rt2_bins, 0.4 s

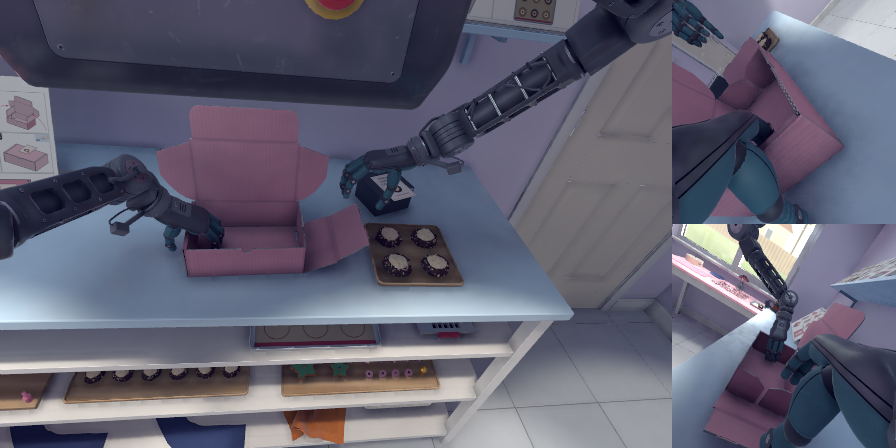R 248 -237 159, -6 33 -94, 9 94 33, 68, tips 15 4 125, 20 86 125, 4 87 126, -12 88 121. L 251 128 20, 22 4 -97, -4 100 4, 71, tips 15 -4 125, 21 -90 125, 4 -89 125, -13 -90 122. Base. Camera -376 -10 624, 74 -21 -64, -16 -98 13

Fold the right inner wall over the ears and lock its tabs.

0 134 96 111 130 105 138 116 129 138 127 129 121 127 128 124 127 128 123 128 128 128 128 128 128 128 65 128 128 128 128 128 128 128 128 128 128 128 128 128 128 128
